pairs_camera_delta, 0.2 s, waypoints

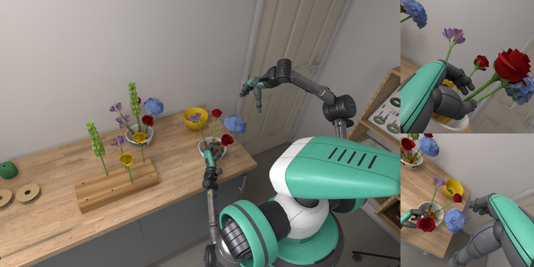R 209 -131 1029, -5 72 69, -47 -63 62, 96, tips 15 -12 123, 21 106 124, 4 106 125, -13 107 122, -28 104 102. L 105 68 1304, 64 -51 58, 69 71 -13, 15, tips 15 -32 124, 24 -62 126, 6 -62 126, -10 -41 61, -21 -39 56. Base. Camera 1091, 5 -72 -69

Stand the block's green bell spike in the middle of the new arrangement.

R: position x=+0 y=+0 z=+0 | L: position x=-16 y=+11 z=-13 grip=+7 thumb thumb_x=+0 thumb_y=+3 thumb_z=+0 index index_x=+0 index_y=-4 index_z=+0 middle middle_x=+0 middle_y=-4 middle_z=+0 ring ring_x=+1 ring_y=+1 ring_z=+3 little little_x=+1 little_y=+1 little_z=+2 | base forward=+0 left=+0 turn_left=+0.0
